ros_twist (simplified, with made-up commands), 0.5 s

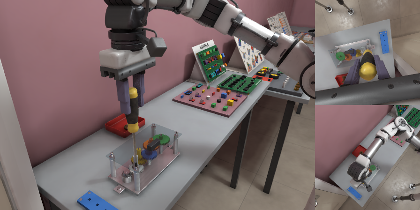R 414 471 1051, -3 -1 -100, -33 94 0, 33. Base. Camera 12 692 1275, 73 -52 -44, -58 -82 1

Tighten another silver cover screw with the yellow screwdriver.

twist: {linear: {x: -0.002, y: -0.003, z: 0.003}, angular: {x: 0.01, y: -0.03, z: -1.92}}
gripper: {position: 0.024}
cmd_vel: {linear: {x: 0.000, y: 0.000}, angular: {z: 0.000}}
